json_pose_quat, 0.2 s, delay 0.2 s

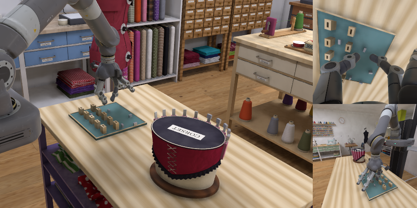R 652 306 859, 1 1 -100, 99 13 1, 24, tips 0 -25 176, 30 122 159, 0 22 178, -30 124 157. Base. Camera -201 -898 1520, 63 65 -42, 73 -68 4
{"arm": {"position": [0.652, 0.306, 0.859], "rotation": [0.000, 0.658, 0.753, 0.004], "gripper": 0.024, "thumb": [0.000, -0.025, 0.176], "index": [0.030, 0.122, 0.159], "middle": [0.000, 0.022, 0.178], "ring": [-0.030, 0.124, 0.157]}, "base": [0.000, 0.000, 0.000]}

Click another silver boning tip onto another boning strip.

{"arm": {"position": [0.652, 0.305, 0.851], "rotation": [0.000, 0.701, 0.713, 0.004], "index": [0.030, 0.125, 0.157], "ring": [-0.030, 0.124, 0.158]}}
